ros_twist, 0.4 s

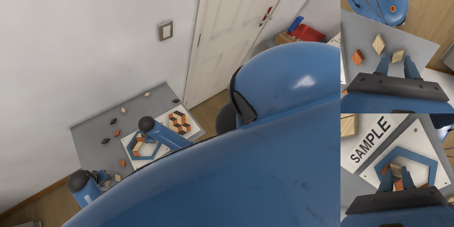R 331 -79 43, 0 0 -100, -85 53 0, 26. L 280 241 32, 0 0 -100, -9 100 0, 40. Base. Camera 83 -36 809, 38 -26 -89, -57 -82 0

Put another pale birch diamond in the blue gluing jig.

right_twist: {linear: {x: 0.009, y: -0.002, z: -0.010}, angular: {x: 0.00, y: 0.00, z: 0.00}}
right_gripper: {position: 0.023}
left_twist: {linear: {x: 0.000, y: 0.001, z: -0.020}, angular: {x: 0.00, y: 0.00, z: 0.00}}
left_gripper: {position: 0.040}
cmd_vel: {linear: {x: 0.000, y: 0.000}, angular: {z: 0.000}}
